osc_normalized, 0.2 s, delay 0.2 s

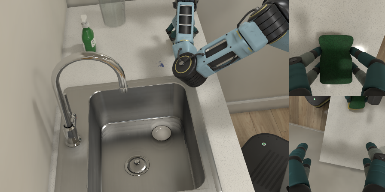R 568 -21 1119, 0 0 -100, 50 87 0, 112, tips 19 -66 131, 19 66 131, -19 66 131, -19 -66 131. L 472 126 935, 20 -14 -97, -51 -86 2, 48, tips 18 30 131, 19 -34 131, -19 -34 131, -19 32 131. Camera -325 1186 1913, 50 -51 -70, -76 -64 -8

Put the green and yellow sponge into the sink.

[0.000, 0.000, 0.000, 0.000, 0.000, 0.000, -1.00, 0.000, 0.000, 0.000, 0.000, 0.000, 0.000, 0.000, 0.000, 0.000, 0.000, 0.000, 0.000, -0.022, 0.175, 0.047, -0.005, 0.028, 0.008, 0.41, 0.000, 0.000, 0.000, 0.000, 0.000, 0.000, 0.000, 0.000, 0.000, 0.000, 0.000, 0.000]
